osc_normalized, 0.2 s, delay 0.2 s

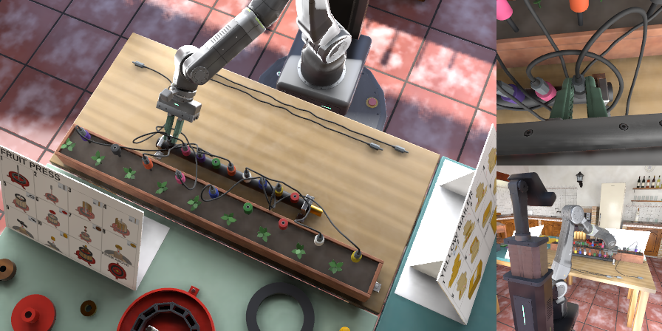R 568 -299 83, 72 -6 -69, -8 -100 0, 14. Base. Camera 1107 189 1519, -34 -16 -92, -36 93 -3

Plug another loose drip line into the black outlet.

[-0.002, 0.002, 0.001, 0.000, 0.000, 0.000, 0.55, 0.000, 0.000, 0.000]
